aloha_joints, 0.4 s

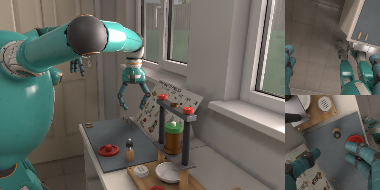R joints 77 101 -63 123 -77 84 73, 357 -369 247, -1 -1 -100, -85 53 0, 42, tips 0 -30 146, 12 30 146, -12 29 147. L joints 87 80 -57 127 -75 95 -22, 358 234 288, 0 0 -100, 0 -100 0, 126, tips 0 75 145, 12 -74 147, -12 -74 147. Torso joints 472. Base. Camera -101 -1084 521, 55 79 -27, 82 -57 1
[1.519, 1.402, -0.988, 2.213, -1.311, 1.655, -0.381, 1.00, 0.000, 0.075, 0.145, 0.012, -0.074, 0.147, -0.012, -0.074, 0.147, 1.341, 1.760, -1.091, 2.141, -1.351, 1.466, 1.282, 0.33, 0.000, -0.030, 0.146, 0.012, 0.030, 0.146, -0.012, 0.029, 0.147, 0.472, 0.000, 0.000, 0.000]

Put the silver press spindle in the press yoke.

[1.519, 1.402, -0.988, 2.213, -1.311, 1.655, -0.380, 1.00, 0.000, 0.075, 0.145, 0.012, -0.074, 0.147, -0.012, -0.074, 0.147, 1.199, 1.710, -1.144, 2.198, -1.505, 1.305, 0.863, 0.33, 0.000, -0.029, 0.146, 0.012, 0.030, 0.146, -0.012, 0.029, 0.147, 0.472, 0.000, 0.000, 0.000]
